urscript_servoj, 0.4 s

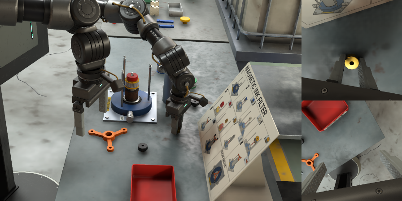R joints 132 24 -129 89 -71 38 148, 563 -266 283, 0 0 -100, 0 -100 0, 110. L joints 93 2 -126 47 -64 26 133, 666 161 14, 0 0 -100, -11 -99 0, 26. Torso joints 662. Base. Camera 1044 -1108 947, -30 79 -53, 92 39 5
servoj([2.3078, 0.4151, -2.2588, 1.5552, -1.2453, 0.6679, 2.5860]) # right
rq_move(0) # right
servoj([1.6253, 0.0399, -2.2042, 0.8153, -1.1195, 0.4618, 2.3209]) # left
rq_move(194) # left
set_torso([0.662])
set_base([0.000, 0.000, 0.0000])

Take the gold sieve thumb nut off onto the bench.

servoj([1.6235, 0.0388, -2.2053, 0.8131, -1.1185, 0.4619, 2.3206]) # left
rq_move(166) # left
set_base([0.000, 0.000, -0.0005])
